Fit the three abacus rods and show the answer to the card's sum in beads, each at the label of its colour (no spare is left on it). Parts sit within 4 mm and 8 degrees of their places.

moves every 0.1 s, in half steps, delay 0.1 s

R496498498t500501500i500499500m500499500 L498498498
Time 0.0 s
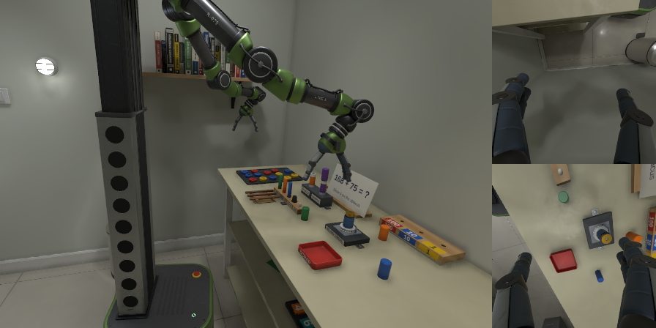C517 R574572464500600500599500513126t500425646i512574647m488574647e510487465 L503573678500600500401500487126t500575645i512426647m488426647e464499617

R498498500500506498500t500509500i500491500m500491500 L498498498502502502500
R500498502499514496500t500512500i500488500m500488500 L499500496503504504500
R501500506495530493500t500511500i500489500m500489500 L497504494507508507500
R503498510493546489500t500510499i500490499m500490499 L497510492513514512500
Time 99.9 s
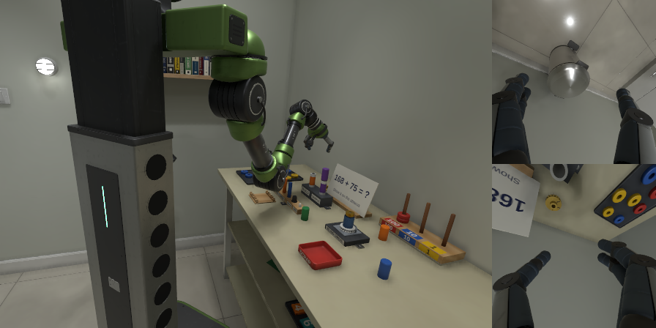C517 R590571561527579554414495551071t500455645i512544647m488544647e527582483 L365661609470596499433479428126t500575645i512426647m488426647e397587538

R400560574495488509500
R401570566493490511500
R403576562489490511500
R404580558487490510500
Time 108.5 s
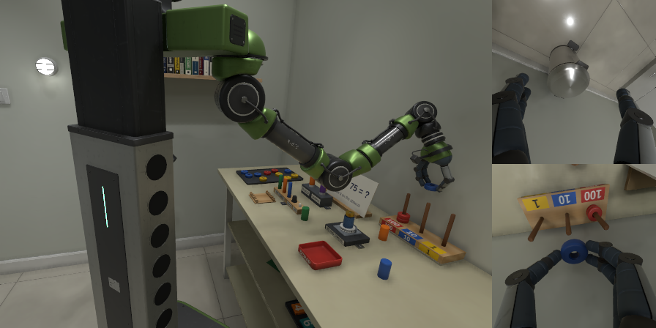C517 R661573457523596513472494596034t500474645i512525647m488524646e572563449 L365660608470595499433479428126t500575645i512426647m488426647e397587538

R503498490
hold
hold
hold
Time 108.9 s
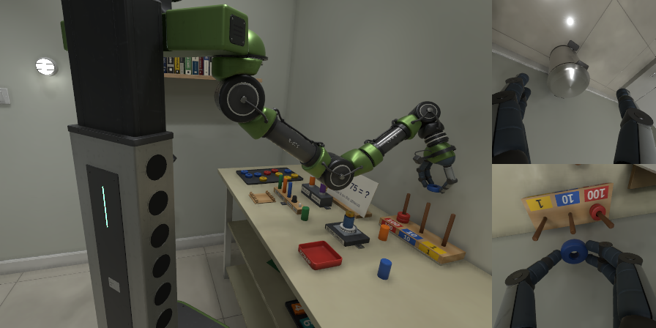C517 R662573456523597512473495596034t500474645i512525647m488524646e572562449 L365660608470595499433479428126t500575645i512426647m488426647e397587538

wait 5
R496496499
R494496499
hold
R496498499
hold
hold
R498510500
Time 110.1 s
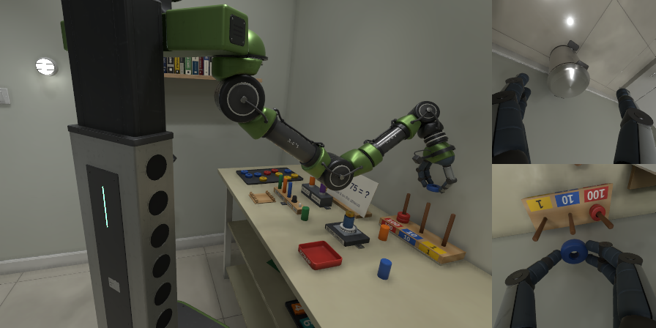C517 R662573456523597512473495596034t500474645i512525647m488524646e572562449 L365660608470595499433479428126t500575645i512426647m488426647e397587538

R496524499
R494546501
R494558501
R496562501
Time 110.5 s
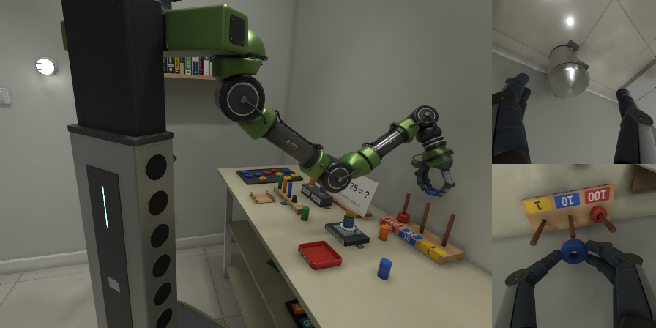C517 R661577456523597512473495596034t500474645i512525647m488524646e571564449 L365660608470595499433479428126t500575645i512426647m488426647e397587538

R496560499
R498562498
R498570498
R501588496i500493498m500494499
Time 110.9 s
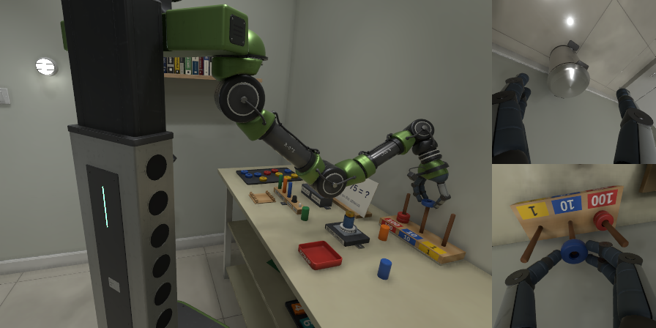C517 R661588456523597512473495596034t500474645i512525647m488524646e567569448 L365660608470595499433479428126t500575645i512426647m488426647e397587538

R501602496
R498604498
R498596498
R496574499
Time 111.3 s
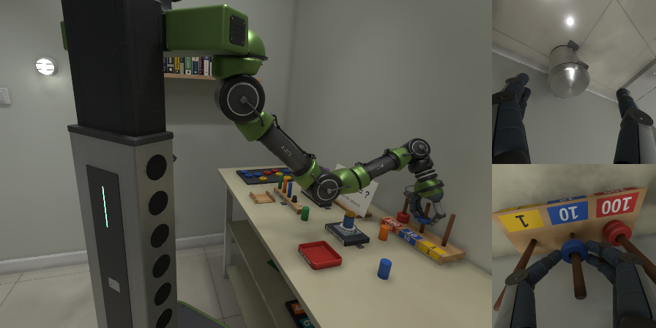C517 R661607456523597512473495596034t500474645i512525646m488524647e563574447 L365660608470595499433479428126t500575645i512426647m488426647e397587538

R498550498
R498526500
hold
hold
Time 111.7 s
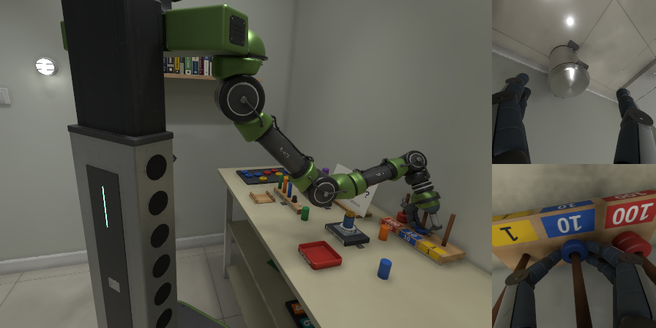C517 R661613456523597512473495596034t500474645i512525646m488524647e561576447 L365660608470595499433479428126t500575645i512426647m488426647e397587538

hold
Rt500504499i500496499m500497499
R498496498t500501500i500500501m500499500
R494484497t500498500i500502500m500502500
R488468497502500498500t500497500i500503500m500503500
R472440494503500494500t500496500i500504500m500504500
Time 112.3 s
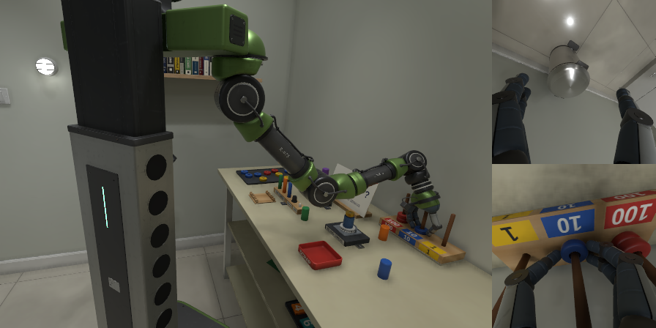C517 R661611456523596512473494596038t500472645i512527647m488527647e561576446 L365660609470595499433479428126t500575645i512426647m488426647e397587538

R454416496503500488500t500492500i500508500m500509500
R441394503507498477500t500485500i500515500m500516500
R434384512508496467500t500486500i500514500m500515500
R432378524511494461500
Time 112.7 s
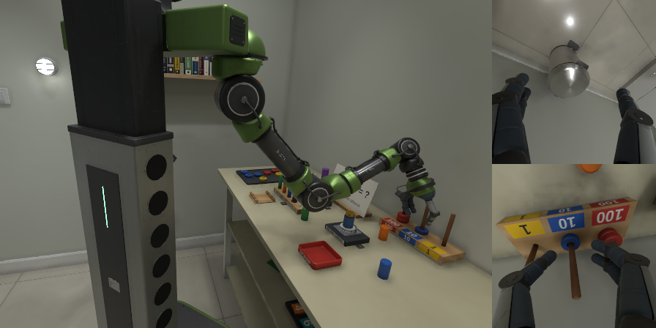C517 R654599456532594515472494596058t500462645i512537647m488537647e557580446 L365660608470595499433479428126t500575645i512426647m488426647e397587538

R433380536513492457500
R431388550515490460500
R423402565515486464500
R414424578514484471500
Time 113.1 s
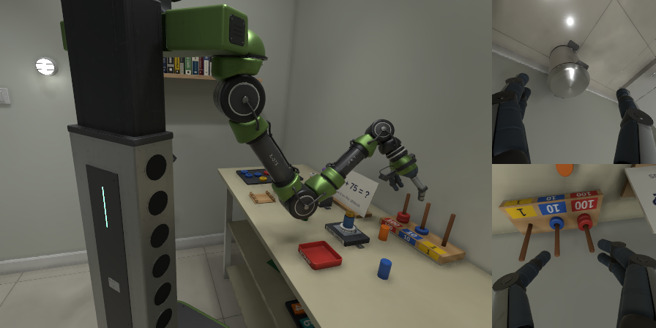C517 R644579463552582523467495594071t500455645i512543647m488544647e547587446 L365660608470595499433479428126t500575645i512426647m488426647e397587538

R406448587513482477500
R402472592512480483500
R399486596510478487500
R399496596509476491500
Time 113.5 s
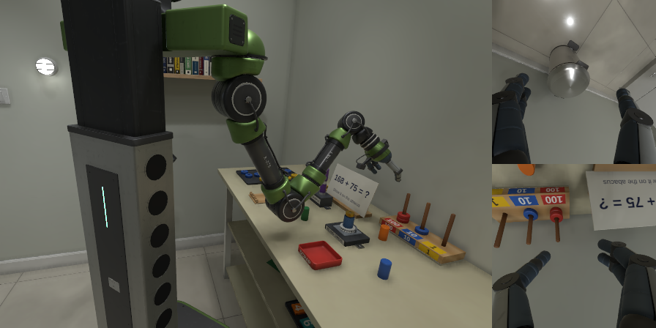C517 R629570478559573534456493590071t500455645i512543647m488544647e538592449 L365661609470595499433479428126t500575645i512426647m488426647e397587539

R399498596509474493500
R399500598508472497500
R399500598506472497500
R399500598506472499500
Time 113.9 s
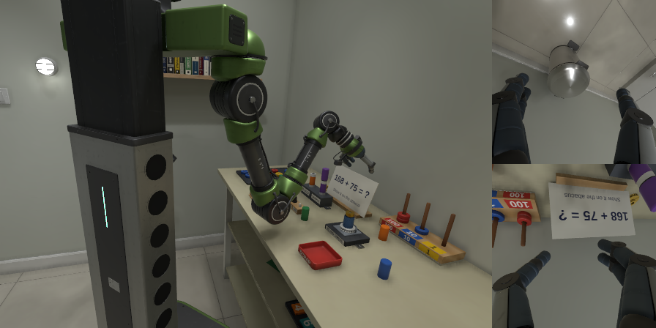C517 R612570494556569546444491582071t500455645i512543647m488544647e527596451 L365661609470596499433479428126t500575645i512426647m488426647e397587539

R399500596506472499500
R399498596506472501500
R399500596506472501500
R399500598506470503500
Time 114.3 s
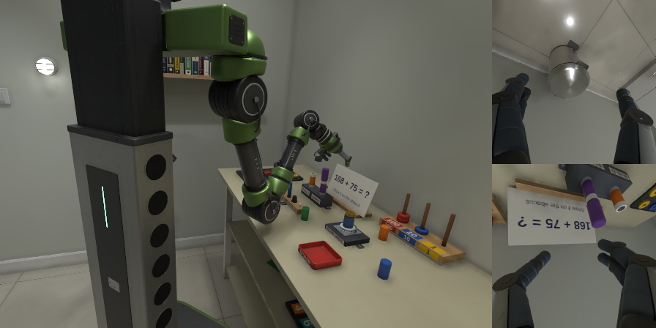C517 R593570513548567557430489571071t500455645i512543647m488544647e517598454 L365661609470596499433479428126t500575645i512426647m488426647e397587539

R401500598506470503500
R401498598504472502500
R401500596504472502500
R401500596501472504500
